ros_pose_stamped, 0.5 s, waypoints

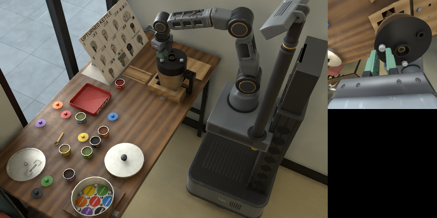R 477 66 261, 1 0 -100, -26 -97 0, 18. Base. Camera -59 1211 1420, 26 -57 -78, -91 -42 0
pose: {position: {x: 0.4772, y: 0.0655, z: 0.2609}, orientation: {x: -0.991, y: 0.132, z: -0.003, w: 0.000}}
gripper: {position: 0.0182}
base: {forward: 0.0000, left: 0.0000, turn_left: 0.000}

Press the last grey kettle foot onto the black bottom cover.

pose: {position: {x: 0.4770, y: 0.0642, z: 0.2725}, orientation: {x: -0.992, y: 0.127, z: -0.002, w: 0.000}}
gripper: {position: 0.0280}
base: {forward: 0.0002, left: 0.0000, turn_left: 0.000}
